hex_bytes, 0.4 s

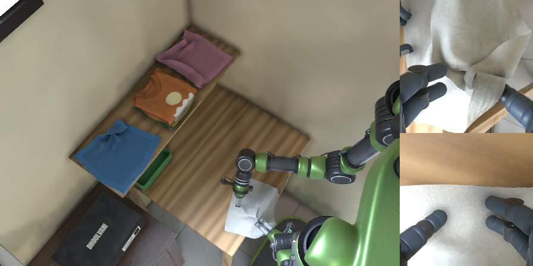R 103 1675 521, 0 100 0, 23 0 97, 40, tips 0 -29 145, 12 28 147, -12 28 146. L 195 1685 387, -40 70 60, 59 69 -42, 41, tips 0 30 145, 12 -28 146, -12 -28 146. Base. Camera 2493, -4 90 44, 100 4 0

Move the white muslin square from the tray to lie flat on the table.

800800800800800800AED8008008008008008008008008007CC8587417207FB7CAAE3800800800800800800800800800800800800
